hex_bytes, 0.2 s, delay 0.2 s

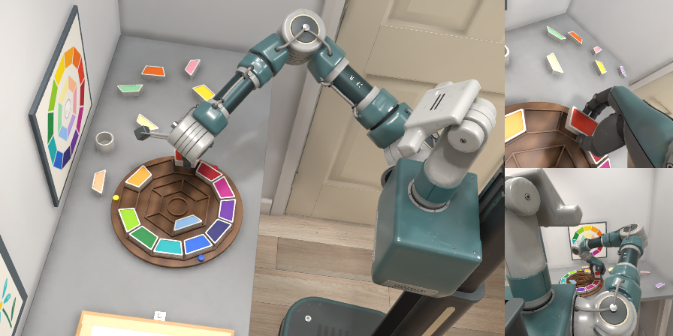R -20 1119 850, 1 100 0, 10 0 100, 30, tips 15 23 124, 24 68 125, 6 68 125, -10 42 56, -22 42 51. Base. Camera 1181, 9 80 59, 99 -11 0

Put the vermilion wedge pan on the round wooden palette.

8047FC84480C8247ECD89800800800800800800800800800800800800800800800800800800
